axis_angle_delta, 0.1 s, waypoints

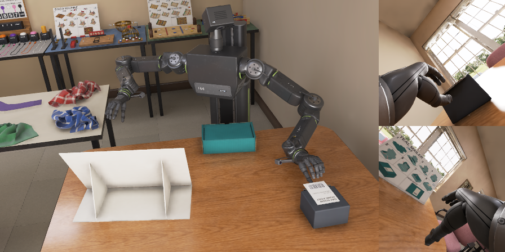R 529 -298 901, 57 8 -82, 81 11 58, 81, tips 12 -10 103, 18 88 105, 3 90 105, -11 91 102, -23 86 87. L 605 572 832, 72 51 -47, -39 -27 -88, 32, tips 13 -17 104, 18 -61 105, 3 -62 105, -11 -62 102, -23 -63 92. Base. Camera 1763 707 1666, -78 -41 -47, -42 90 -8

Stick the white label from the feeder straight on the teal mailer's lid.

right position: 0.0 -0.1 0.0; rotation: 0.99 -0.10 0.12 0.1; thumb: 0.0 0.0 0.1; index: 0.0 0.0 0.0; middle: 0.0 0.1 0.0; ring: 0.0 0.0 0.0; little: -0.1 0.2 -0.1
left position: 2.0 1.4 -0.3; rotation: 0.59 -0.38 0.72 0.4; gripper: 3.1; thumb: 0.0 0.0 0.0; index: 0.0 0.0 0.0; middle: 0.0 0.1 0.0
base: 0.0 0.0 -0.1
